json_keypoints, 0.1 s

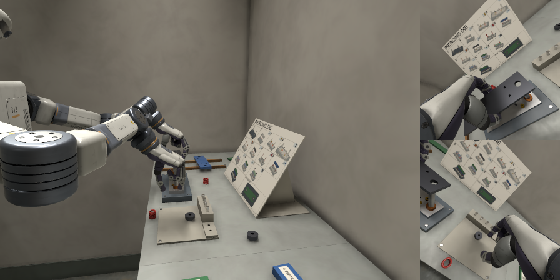R 547 -170 903, 0 0 -100, 100 -6 0, 21, tips 15 21 124, 15 72 126, 6 43 74, -10 40 66, -21 39 59. L 605 94 920, 3 1 -100, -99 14 -3, 50, tips 17 -15 125, 23 -80 125, 7 -79 125, -10 -43 56, -22 -42 51. Base. Camera 431 -903 1209, 30 93 -22, 95 -31 0
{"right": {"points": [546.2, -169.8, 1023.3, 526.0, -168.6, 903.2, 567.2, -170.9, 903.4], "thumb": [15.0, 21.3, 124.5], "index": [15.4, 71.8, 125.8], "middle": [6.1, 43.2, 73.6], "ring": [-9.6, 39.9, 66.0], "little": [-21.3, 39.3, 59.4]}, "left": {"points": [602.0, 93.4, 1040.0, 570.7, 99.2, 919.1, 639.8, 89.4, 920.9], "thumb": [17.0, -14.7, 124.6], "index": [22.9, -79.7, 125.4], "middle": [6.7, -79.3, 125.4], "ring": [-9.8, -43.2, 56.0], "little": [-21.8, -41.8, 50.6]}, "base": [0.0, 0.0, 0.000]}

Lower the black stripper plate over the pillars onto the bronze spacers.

{"right": {"points": [545.4, -169.9, 1023.6, 525.6, -168.7, 903.5, 566.4, -171.0, 903.7], "thumb": [15.7, 21.5, 124.4], "index": [15.3, 71.4, 125.8], "middle": [5.8, 43.5, 73.7], "ring": [-9.6, 40.0, 65.5], "little": [-21.0, 39.2, 58.8]}, "left": {"points": [600.8, 93.5, 1038.0, 577.4, 99.0, 917.2, 631.7, 90.9, 918.8], "thumb": [19.5, -49.9, 114.5], "index": [21.4, -60.7, 121.6], "middle": [5.6, -62.2, 121.0], "ring": [-9.9, -43.4, 56.0], "little": [-21.5, -41.8, 50.6]}, "base": [0.0, 0.1, 0.000]}
